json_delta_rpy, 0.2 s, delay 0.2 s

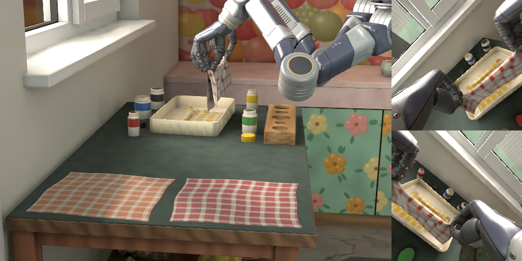R 549 -74 970, 1 0 -100, 100 3 1, 0, tips 16 33 123, 21 48 125, 4 46 125, -13 47 121, -28 49 110. L 566 119 970, 1 -1 -100, -98 21 -1, 5, tips 14 -35 123, 21 -48 125, 4 -63 124, -13 -49 122, -28 -51 109. Base. Camera 368 1930 1278, 12 -96 -26, -99 -13 0

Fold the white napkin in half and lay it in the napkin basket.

{"right": {"position": {"x": -0.7, "y": 0.0, "z": -1.8}}, "left": {"position": {"x": -0.7, "y": -0.2, "z": -1.9}, "grip": 0.00}}
